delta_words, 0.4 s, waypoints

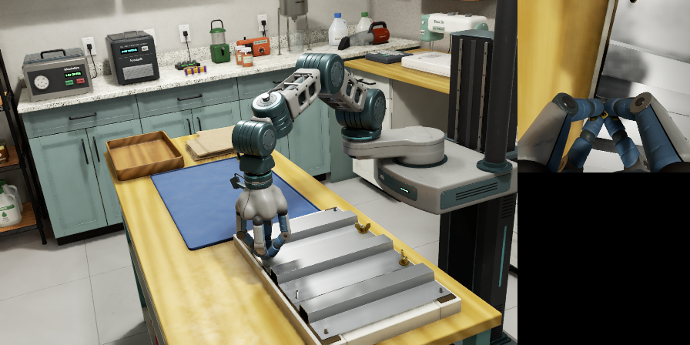R -39 585 993, 0 100 0, 98 0 -18, 8, tips 0 -13 157, 14 0 157, 0 13 158, -14 0 157. Base. Camera 650, -3 37 93, 100 9 0

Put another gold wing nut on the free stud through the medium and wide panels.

R down 6 close 8t500510495i491502495m501484491r508502496 B500500500
